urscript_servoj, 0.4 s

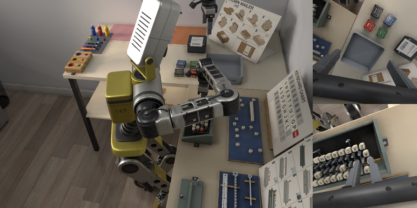R joints 98 -2 -96 98 -83 83 -61, 322 93 81, 0 0 -100, 34 94 0, 20. L joints -13 129 26 88 128 -99 15, 387 392 316, 0 0 -100, 0 100 0, 110. Torso joints 376. Base. Camera 73 -932 1051, 1 73 -69, 99 -7 -7
servoj([1.7125, -0.0294, -1.6704, 1.7052, -1.4470, 1.4492, -1.0705]) # right
rq_move(209) # right
servoj([-0.2201, 2.2531, 0.4508, 1.5359, 2.2371, -1.7263, 0.2541]) # left
rq_move(0) # left
set_torso([0.376])
set_base([0.000, 0.000, 0.0000])

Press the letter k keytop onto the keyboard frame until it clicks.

servoj([1.7400, 0.1738, -1.7161, 1.6713, -1.4181, 1.4402, -0.8462]) # right
servoj([-0.2207, 2.2526, 0.4505, 1.5372, 2.2365, -1.7249, 0.2547]) # left
set_base([0.000, 0.000, 0.0002])
